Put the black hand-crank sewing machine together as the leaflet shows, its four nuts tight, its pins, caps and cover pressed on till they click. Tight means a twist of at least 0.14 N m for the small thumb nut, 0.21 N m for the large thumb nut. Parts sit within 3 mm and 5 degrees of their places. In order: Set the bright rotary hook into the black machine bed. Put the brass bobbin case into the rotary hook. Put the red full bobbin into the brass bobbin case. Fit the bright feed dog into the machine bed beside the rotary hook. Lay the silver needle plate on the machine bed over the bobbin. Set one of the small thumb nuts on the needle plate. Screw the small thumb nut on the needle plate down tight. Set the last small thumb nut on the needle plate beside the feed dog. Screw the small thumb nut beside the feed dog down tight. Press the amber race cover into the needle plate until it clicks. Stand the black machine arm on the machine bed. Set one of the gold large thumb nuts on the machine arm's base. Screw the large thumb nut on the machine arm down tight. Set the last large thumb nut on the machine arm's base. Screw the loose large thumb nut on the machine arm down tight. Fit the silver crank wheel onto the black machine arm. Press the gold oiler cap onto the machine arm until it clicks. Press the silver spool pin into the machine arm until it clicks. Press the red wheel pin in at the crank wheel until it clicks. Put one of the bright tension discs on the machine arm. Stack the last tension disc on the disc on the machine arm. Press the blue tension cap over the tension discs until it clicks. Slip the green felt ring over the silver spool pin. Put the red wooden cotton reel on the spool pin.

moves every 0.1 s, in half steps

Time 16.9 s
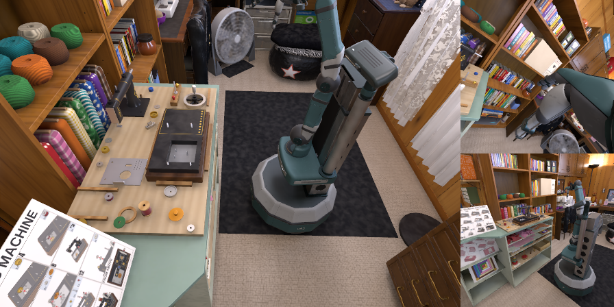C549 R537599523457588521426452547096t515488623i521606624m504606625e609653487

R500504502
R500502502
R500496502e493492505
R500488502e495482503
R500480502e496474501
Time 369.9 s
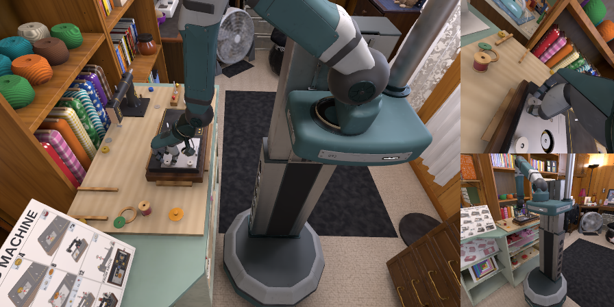C549 R452661385498600500402498519011t514530625i516567625m507544566e498522383

Rt487504500i513495500
Rt488506500i511494500m500500502
Rt496509499i504492499
Rt505513499i497488498
Rt512516498i493485496m500500501
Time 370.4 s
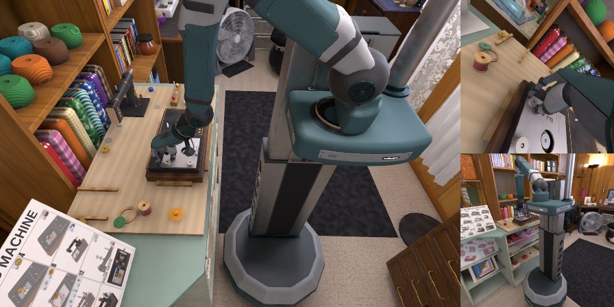C549 R452661385498600500402498519001t501536625i529560625m507544568e498523383

Rt513510499i494489497
Rt513509498
Rt513509498m500500501
Rt513510497i495489495
Rt513512496i495489495
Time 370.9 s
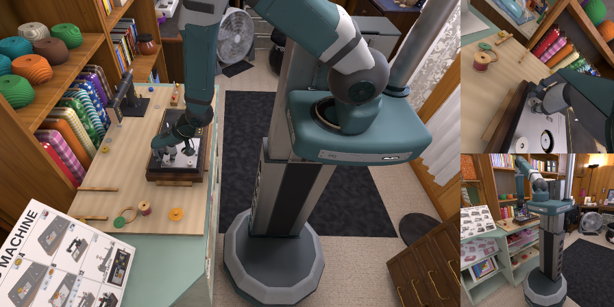C549 R452661385498600500402498519000t505536625i525560626m507544570e498522383

Rt513513495i494488494
Rt513514495
Rt513515495i497486495
hold
Rt506499500i497501500
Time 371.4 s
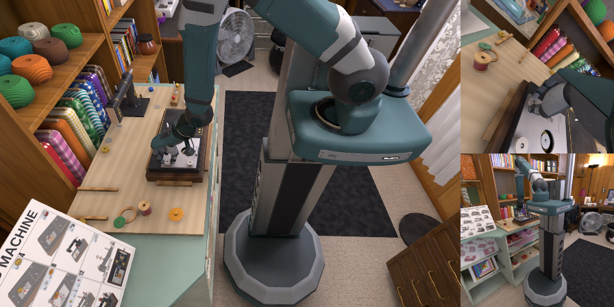C549 R452661385498600500402498519005t512533625i517563626m507544570e498522383

Rt505497500i498504500
Rt503495500i498505500
Rt500497500i501504500
Rt493499500i507501500
Rt487503500i512497500
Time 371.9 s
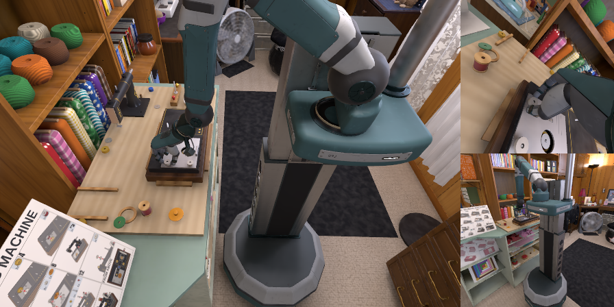C549 R452661384498600500402498519011t515530625i516568626m507544570e498522383

Rt485506500i513494500
Rt491507499i508492499
Rt501511499i500490498
Rt510514498i494486496
Rt512515498i493485496
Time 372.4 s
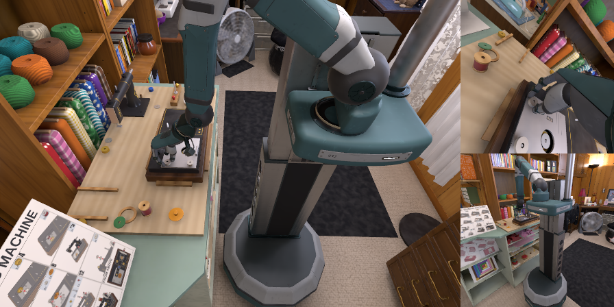C549 R452661385498600500402498519000t502538624i527558625m507544570e498523383

Rt513509499i495490497
Rt513509498
Rt513510497i495490495
Rt513511496
Rt513512496i494489495
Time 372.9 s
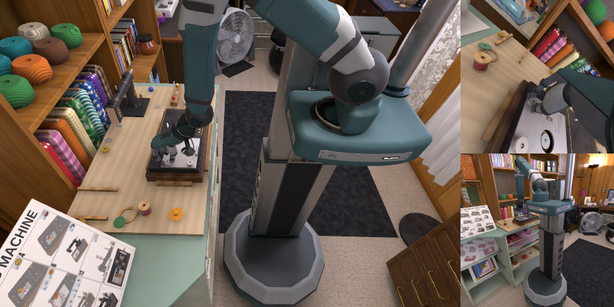C549 R452661385498600500402498519001t506536625i523560625m507544570e498522383

Rt513514495
Ri496487495
Rt512516494i498486495
hold
Rt506498500i498503500
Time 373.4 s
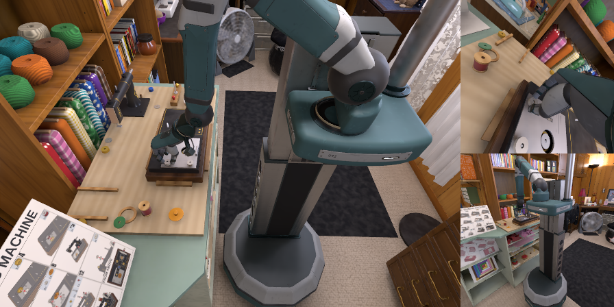C549 R452661385498600500402498519005t512533625i517563625m507544570e498522383

Rt503495500i498505500
Ri499505500
Rt495497500i504503500
Rt489501500i511499500
Rt485505500i514495500
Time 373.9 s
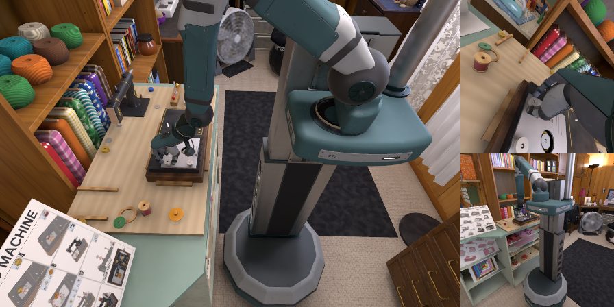C549 R452661384498600500402498519011t512529625i519568625m507544570e498522383

Rt488507500i510493500
Rt497510500i503491499
Rt507513499i496487497
Rt512516497i493485495
Rt513510499i494490497
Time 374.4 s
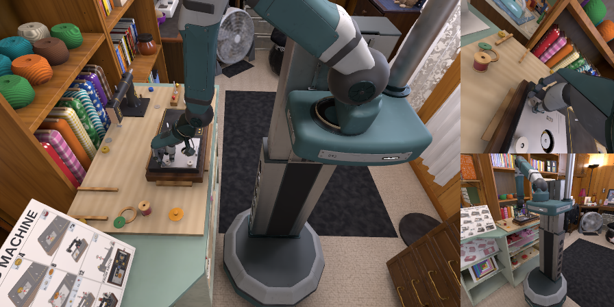C549 R452661385498600500402498519000t503538625i527558625m507544570e498522383

Rt513509498
Ri495490496
Rt513511496
Rt513512496i495489495
Rt513513495i495488495
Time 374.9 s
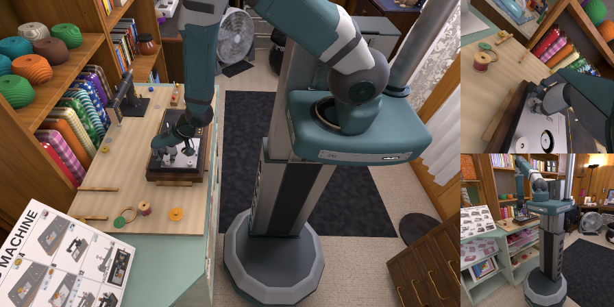C549 R452661384498600500402498519002t506536625i523561625m507544570e498522383

Rt513514495
Ri497486495
hold
Rt506499500i497502500
Rt505496500i498505500
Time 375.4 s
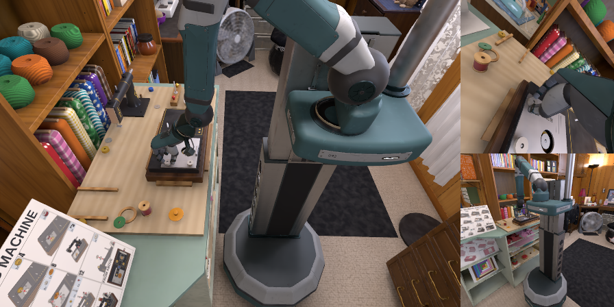C549 R452661385498600500402498519006t512533625i516563625m507544570e498522383

Rt504496500i499505500
Rt499497500i502504500
Rt491500500i508500500
Rt486503500i513496500
Rt486506500i513493500
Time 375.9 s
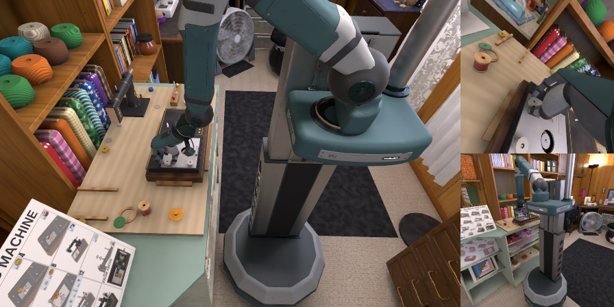C549 R452661384498600500402498519010t508530625i522567626m507544570e498522383

Rt493508499i506492499
Rt503512499i498489498
Rt511515498i494486496
Rt514510499i494489497
hold
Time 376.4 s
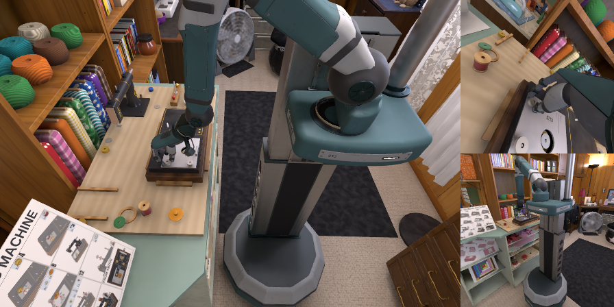C549 R452661385498600500402498519000t503539625i527558625m507544570e498522383

Rt513509498i495490496
Rt512510497
Rt513511496i495489495
Rt513513495i495488495
Rt513514495i495488495
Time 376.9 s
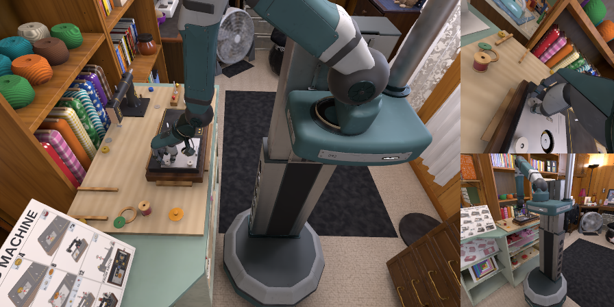C549 R452661385498600500402498519002t507535625i522561626m507544570e498522383

Rt512515495i496487495
Rt512516495i498486495
Rt506500500i497501500
Rt505497500i498503500
Rt504495500i499505500
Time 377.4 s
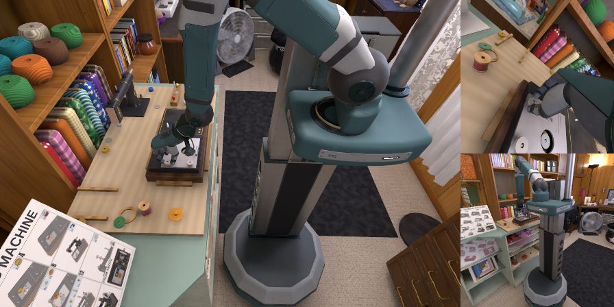C549 R452661385498600500402498519007t513532625i515565626m507544570e498522383

Rt502496500
Rt494498500i506502500
Rt488502500i512498500
Rt485506500i514494500
Rt489507500i509493500
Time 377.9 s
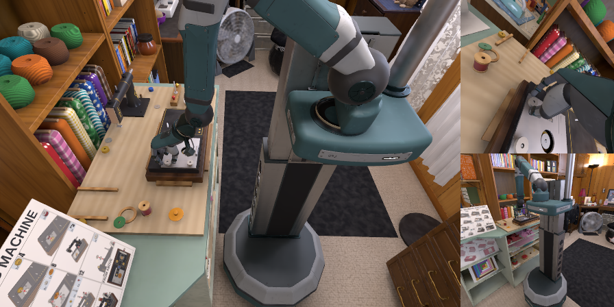C549 R452661384498600500402498519010t508530625i523567626m507544570e498522383

Rt499510499i501490498
Rt508514498i495487496
Rt512516497i493485495
Rt513509499i495490497
Ri495490497
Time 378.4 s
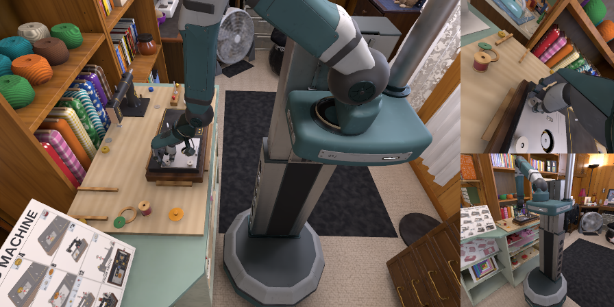C549 R452661385498600500402498519000t504539625i526558625m507544570e498523383

Rt513509498i495490496
Rt513511496i495489495
Rt513512495i495489495
Rt513513495i495488495
Rt513514495i495487495
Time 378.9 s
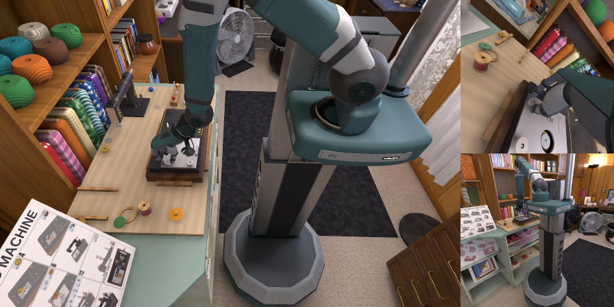C549 R452661385498600500402498519003t508535624i521561625m507544570e498523383

Rt512516495
hold
Rt505499500i499502500
Rt504496499i499505500
Rt503495500i499505500
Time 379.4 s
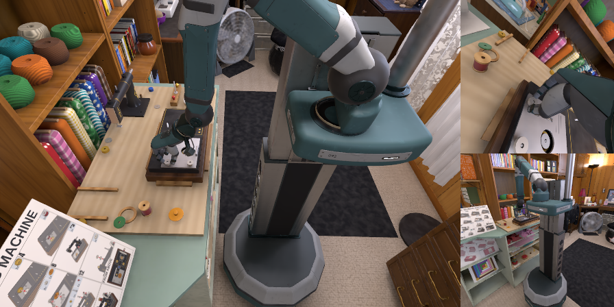C549 R452661385498600500402498519008t514532625i515565625m507544570e498522383

Rt498497500i503503500
Rt490500500i509500500
Rt485504500i513495500
Rt486507500i512494500
Rt495509500i505492499
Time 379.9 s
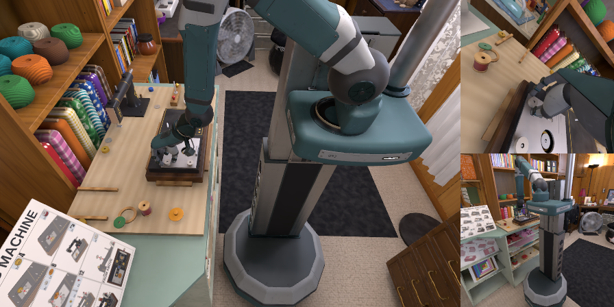C549 R452661384498600500402498519007t502532625i527564626m507544570e498522383

Rt505513499i497488498
Rt512516498i493485496
Rt514510499i494489497
Rt513509498
Ri496490496
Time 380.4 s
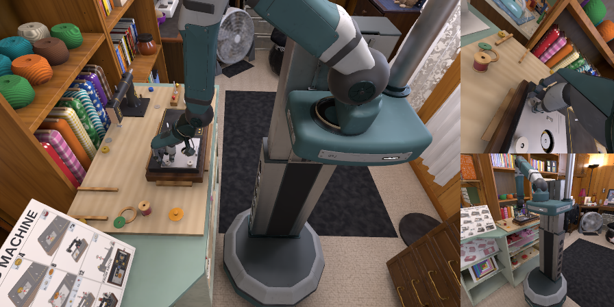C549 R452661385498600500402498519000t504538625i525559626m507544570e498522383

Rt513510496i496489495
Rt513512496i495489495
Rt513513495i494488495
Rt513514495
Rt513515495i496487495
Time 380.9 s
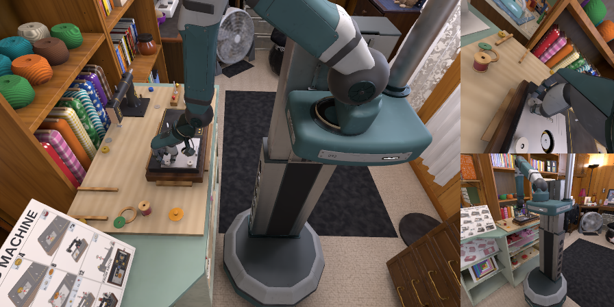C549 R452661384498600500402498519004t508534624i519562626m507544570e498523383

hold
Rt507499500i498502500
Rt506497500i499504500
Rt505495500i499505500
Rt500496500i501504500
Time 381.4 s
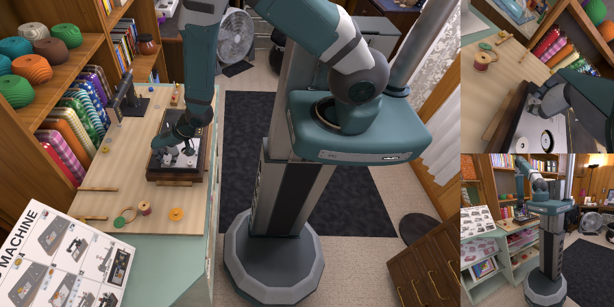C549 R452661384498600500402498519009t516531625i515566625m507544570e498522383

Rt492499500i507501500
Rt486503500i512497500
Rt485506500i513494500
Rt492508500i508492500
Rt501511499i500490498
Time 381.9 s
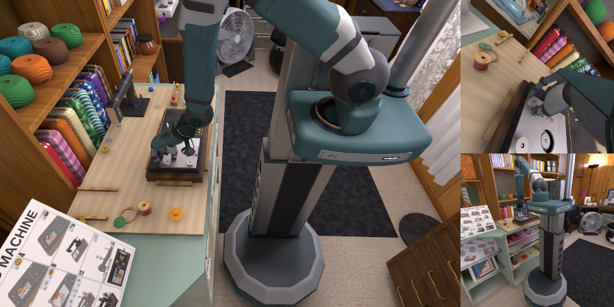C549 R452661384498600500402498519005t501534625i529563626m507544570e498522383

Rt510515498i494486496
Rt512515497i493485495
Rt513509499i495490497
Rt513508498
Rt513509498i495490496
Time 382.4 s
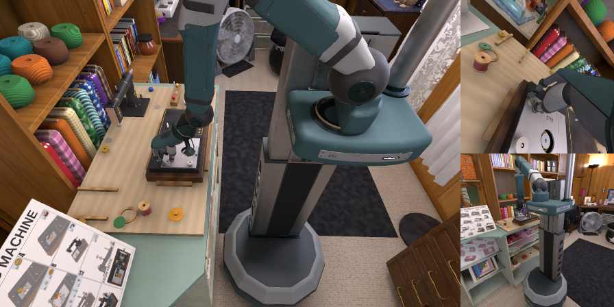C549 R452661385498600500402498519000t504538625i526558625m507544570e498522383

Rt513510496i494490495
Rt514512496i494489495
Rt514513495i495488495
Rt514514495i496488495
Rt514515495
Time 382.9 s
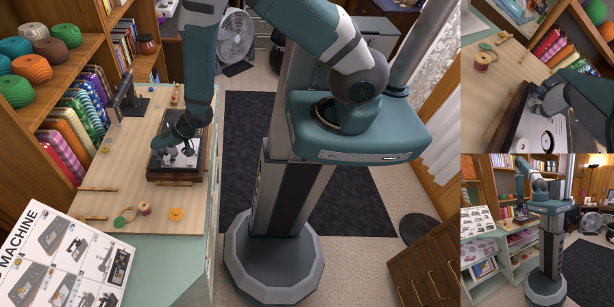C549 R452661384498600500402498519002t506535624i519561625m507544570e498523383

hold
Rt509497500i498503500
Rt509494500i498506500
Rt507495500
Rt498498500i504503500
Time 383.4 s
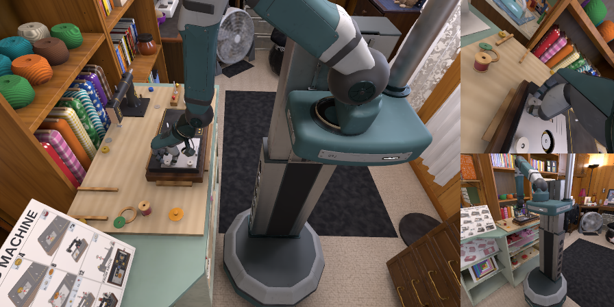C549 R452661384498600500402498519011t515529624i515567625m507544570e498523383

Rt489502500i510499500
Rt485506500i514495500
Rt489507500i511493500
Rt497509500i503491499
Rt507513499i496487497
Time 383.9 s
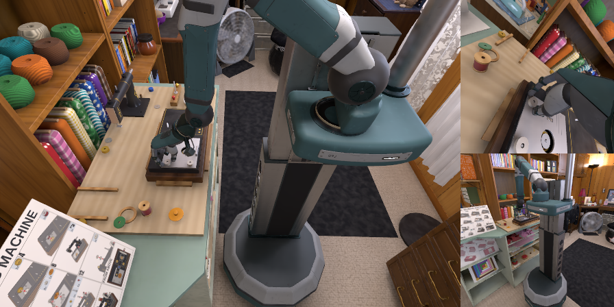C549 R452661384498600500402498519004t501534624i529563625m507544570e498523383

Rt512515498i493485495
Rt514510499i495489497
Ri495490497
Rt514509498i495490496
Ri494489495
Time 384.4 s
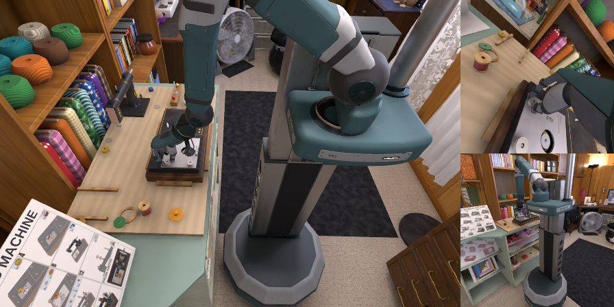C549 R452661384498600500402498519000t505536625i525560626m507544570e498522383

Rt513512496
Rt514514495i495488495
Ri495487495
Rt513515495
hold
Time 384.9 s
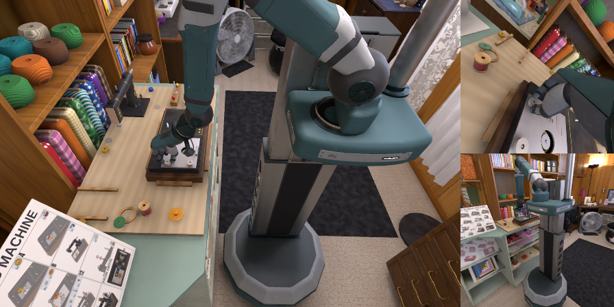C549 R452661384498600500402498519004t508534624i516562625m507544570e498523383

Rt509498500i498502500
Rt509496500i499505500
Rt508495500i499506500
Rt500497500i502504500
Rt491500500i508500500
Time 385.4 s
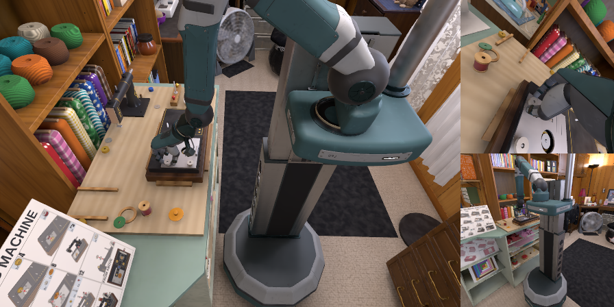C549 R452661384498600500402498519011t516529624i515568625m507544570e498523383

Rt486504500i513496500
Rt486506500i513493500
Rt493508500i506492499
Rt503512499i498489498
Rt511515498i493485496
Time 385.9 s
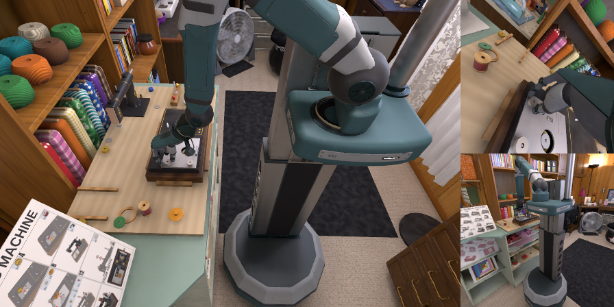C549 R452661385498600500402498519000t502538625i528558625m507544570e498522383

Rt514510499i494489497
hold
Rt513509498i495490496
Rt514510497
Rt515511496i495489495
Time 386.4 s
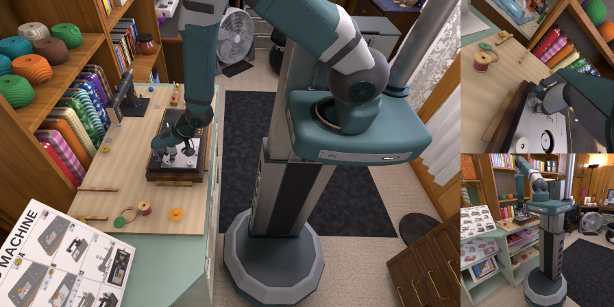C549 R452661384498600500402498519000t504537624i524559626m507544570e498523383

Rt515512496i495489495
Rt515513496i495488495
R505502522t515514495i495487495
hold
Rt511498501i496502500
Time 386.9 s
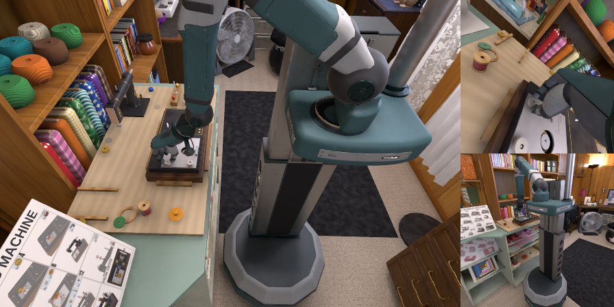C549 R452661385498600500402498519003t506535623i516562625m507544570e498523383

Rt510496501i498505500
Rt510494501i499507500
Rt506496500i501504500
Rt495498500i506502500
Rt488502500i511497500
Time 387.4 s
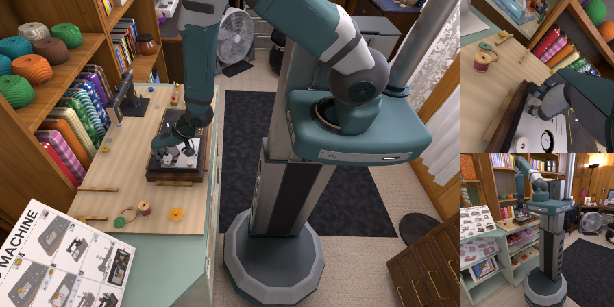C549 R452661384498600500402498519011t513529624i518568625m507544570e498523383

Rt485505500i513494500
Rt489507500i509493500
Rt499510500i502490499
Rt508514499i495487497
Rt513516497i493485495
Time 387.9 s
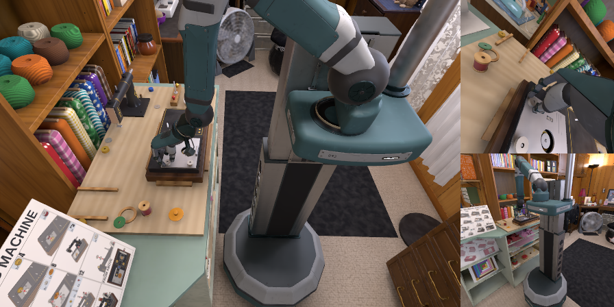C549 R452661385498600500402498519000t503539625i527558625m507544570e498522383

Rt513509499i495490497
Rt513508498i495490496
Rt513509498
Rt514510497i495490495
Rt514511496i494489495
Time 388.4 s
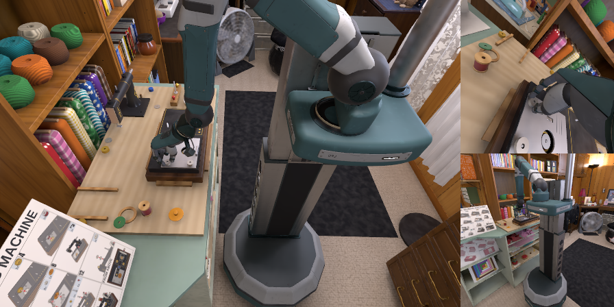C549 R452661384498600500402498519000t503538624i524559625m507544570e498523383

Rt515512496
Rt516513496i495488496
Rt517514496
hold
Rt514511497i499490496
Rt514502500i498499499
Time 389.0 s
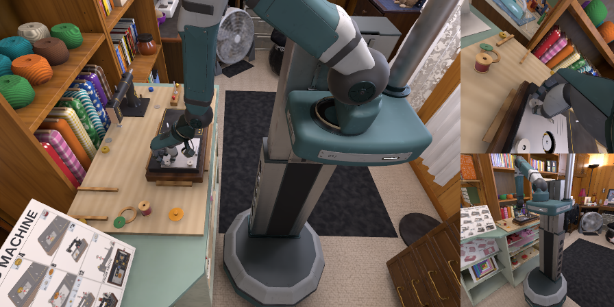C549 R451661384498600500402498518002t503535623i518561625m507544570e498523382

Rt514494501i497507500
Rt514494501i497507500
Rt509496501
hold
Rt499499500i500501500
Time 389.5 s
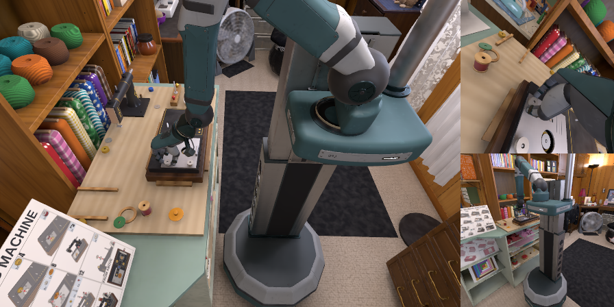C549 R452661384498600500402498519012t516529624i515568625m507544570e498523383

Rt500500499
Rt499499500i500499500m500500502
Rt499498500
hold
Rt499495500i500501500m499500502
Rt500495500m499500502
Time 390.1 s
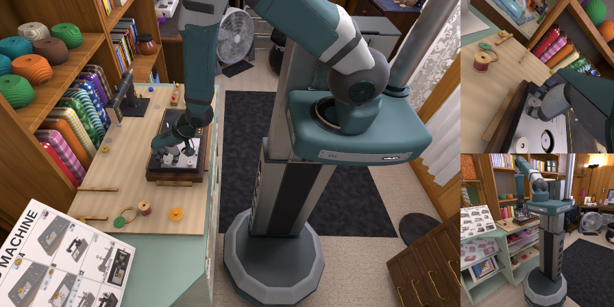C549 R452661384498600500402498519015t515526624i515568625m506543572e498523383

R503504520
Rt500497500m500500502
R505504520
R505502520
Rt501499501
hold
R503502522
Rt501500500
hold
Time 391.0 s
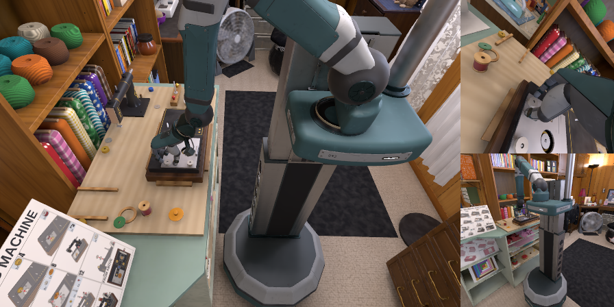C549 R452661385498600500402498519018t515523625i515569625m506543574e498522383

Rt500506500i500495500
hold
Ri500495500
Rt500506500i500495500
Rt500506500i500497500
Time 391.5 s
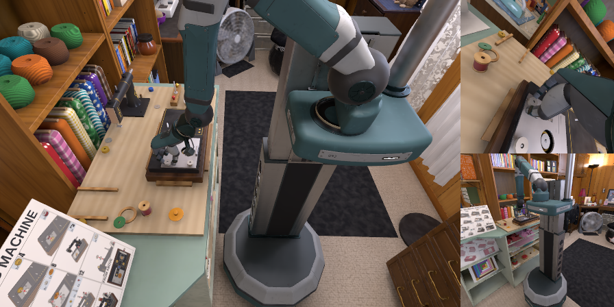C549 R452661385498600500402498519011t515528625i515565626m506543574e498522383

Ri500499500
Rt500506499i500500499
Rt500506498i501493498m500500499
Rt501511497i502487497m500500497
R503504522t501514495i503483495
Rm500500497
R505504520t501515495i502484495m500500497
R505504520m500500497
Rm500500497
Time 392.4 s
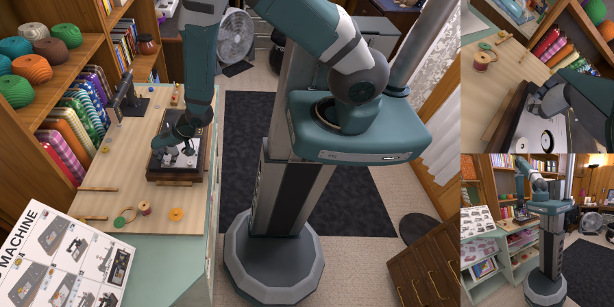C549 R452661385498600500402498519005t515533624i515563626m506544569e498523383

hold
R505506522m500500497
hold
R505504520
Rm500500497
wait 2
Rm500501498
R505506522
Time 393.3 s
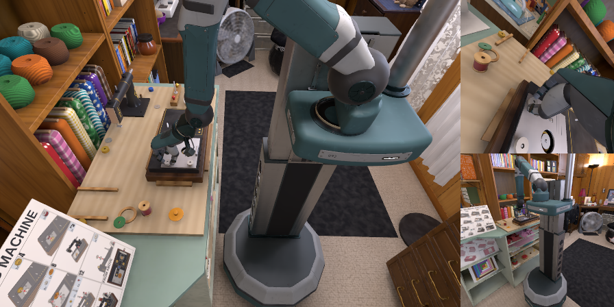C549 R452661384498600500402498519006t515533624i515563626m507544563e498523383

hold
hold
R505504522
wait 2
R503502520t500508498i501493498m500500501
Rt500496500i500504500m500500502
Rt499495500i502505500m500500503
Rt494497500i506503500m500500503
Rt489501500i510499500
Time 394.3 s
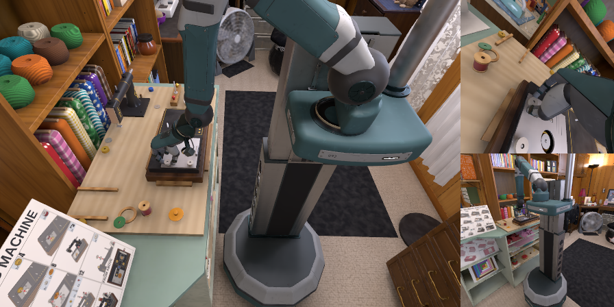C549 R452661384498600500402498519011t515530624i516566626m507545565e498523383

R505502522t486505500i512495500m500500502
Rt490507500i508493500
Rt499509500i502491499m500500502
Rt508513499i496487497
Rt512515497i493485495
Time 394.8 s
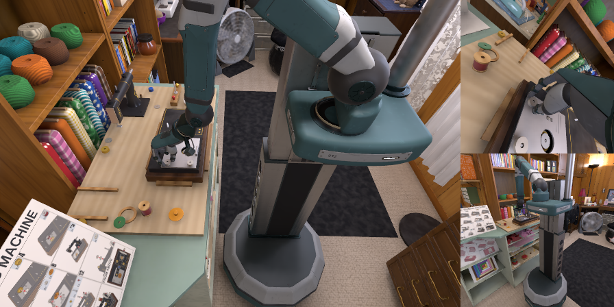C549 R452661385498600500402498519000t503538624i528558625m507545568e498523383

Rt513509499i494489497
Rt513509498i495489496
Ri495489496m500500501
Rt513510496i495489495
Rt514511496i495488495
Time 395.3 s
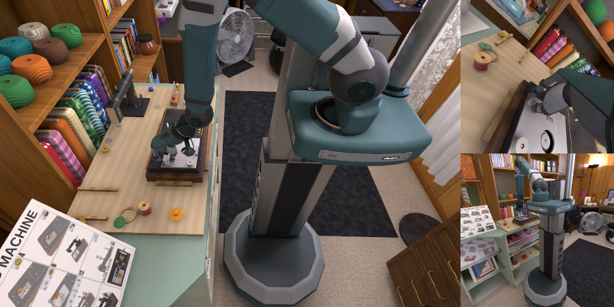C549 R452661385498600500402498519000t504537624i524559626m507545569e498523383

Rt514512495i495488494
Rt515513496i496487495
Rt515514495i496487495
hold
Rt512498501i496503500
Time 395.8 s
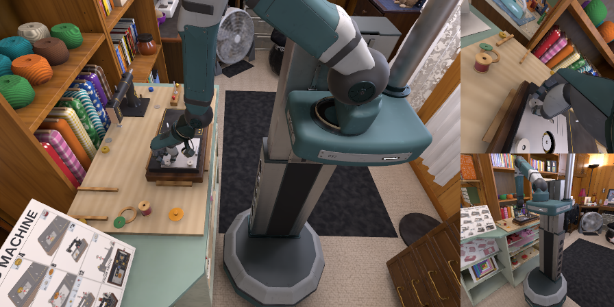C549 R451661384498600500402498518004t504534623i517561626m507545569e498523383

Rt513495501i498506500
Rt512495501i498506500
Rt502497500i503503500
Rt491500500i508500500
R503502522t486504500i513496500
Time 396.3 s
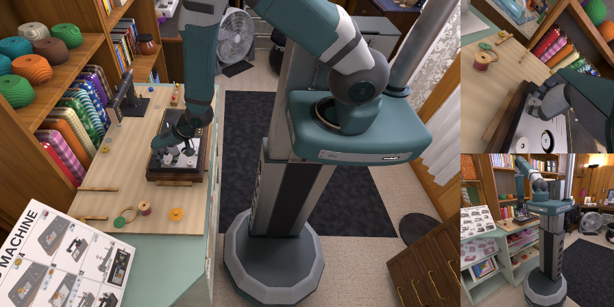C549 R452661384498600500402498519012t513529624i518567626m507545569e498523383

Rt487507500i512494500
Rt494508500i505492500
Rt504512499i497488498
Rt511515498i493485496
Rt514510498
